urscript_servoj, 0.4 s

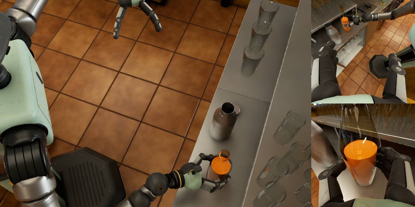R joints -8 45 -4 120 0 -36 135, 632 -361 994, 97 -2 -25, -2 -100 0, 67, tips 0 -45 145, 23 39 146, 0 39 147, -23 39 147. L joints 100 54 -66 99 -74 48 153, 500 114 1263, -10 -80 -59, -99 12 1, 126, tips 0 76 145, 23 -74 147, 0 -74 147, -23 -74 147. Torso joints 740. Camera 339 -655 2117, 13 48 -87, 95 -32 -3
servoj([-0.1354, 0.7806, -0.0676, 2.0971, 0.0058, -0.6230, 2.3555]) # right
rq_move(119) # right
set_thumb([0.000, -0.045, 0.145]) # right
set_index([0.023, 0.039, 0.146]) # right
set_middle([0.000, 0.039, 0.147]) # right
set_ring([-0.023, 0.039, 0.147]) # right
servoj([1.7464, 0.9354, -1.1519, 1.7329, -1.2954, 0.8351, 2.6629]) # left
rq_move(0) # left
set_thumb([0.000, 0.076, 0.145]) # left
set_index([0.023, -0.074, 0.147]) # left
set_middle([0.000, -0.074, 0.147]) # left
set_ring([-0.023, -0.074, 0.147]) # left
set_torso([0.740])

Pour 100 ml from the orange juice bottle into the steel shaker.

servoj([-0.0116, 0.8383, -0.1090, 2.1822, -0.0140, -0.8588, 2.2671]) # right
rq_move(149) # right
set_thumb([0.000, -0.022, 0.141]) # right
set_index([0.023, 0.026, 0.145]) # right
set_middle([0.000, 0.025, 0.145]) # right
set_ring([-0.023, 0.025, 0.145]) # right
servoj([1.7424, 0.9394, -1.1502, 1.7391, -1.2920, 0.8335, 2.6646]) # left
set_torso([0.741])
